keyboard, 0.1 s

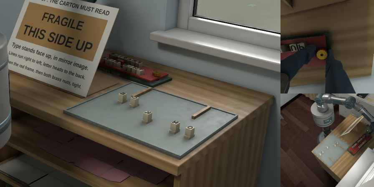R -182 535 1770, 0 100 1, -44 0 90, 35. Base. Camera 576, 2 37 93, 100 -6 0

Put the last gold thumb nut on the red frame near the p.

> a3 s2 q11
